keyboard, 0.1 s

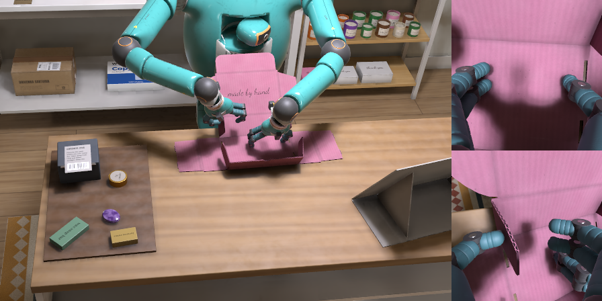R 70 1308 1604, 33 84 43, 93 -36 -1, 48, tips 0 -34 130, 12 32 131, -12 31 131. L 199 1351 1564, -13 89 43, 98 5 18, 88, tips 0 53 146, 12 -52 146, -12 -52 147. Base. Camera 1373, 3 67 74, 100 -5 0

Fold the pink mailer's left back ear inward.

R> d12 f8 w7 q1 j2 x1 L> x1
